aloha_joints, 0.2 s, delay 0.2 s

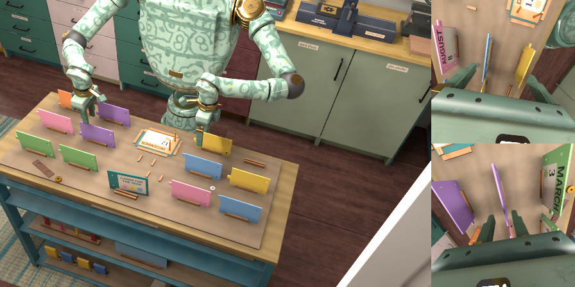R joints 37 36 -41 103 98 -133 1, 429 -236 140, -1 0 -100, 100 0 -1, 36. L joints 58 48 -68 119 108 -119 16, 376 207 188, 0 0 -100, -100 -1 0, 110. Torso joints 454. Base. Camera 1346 463 1166, -68 -15 -72, -31 95 10
[1.008, 0.838, -1.189, 2.071, 1.882, -2.073, 0.271, 1.00, 0.643, 0.623, -0.710, 1.793, 1.717, -2.322, 0.013, 0.33, 0.454, 0.000, 0.000, 0.000]

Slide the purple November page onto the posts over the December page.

[1.008, 0.838, -1.189, 2.071, 1.882, -2.073, 0.271, 1.00, 0.586, 0.575, -0.693, 1.720, 1.574, -2.229, -0.105, 0.33, 0.454, 0.000, 0.000, 0.001]
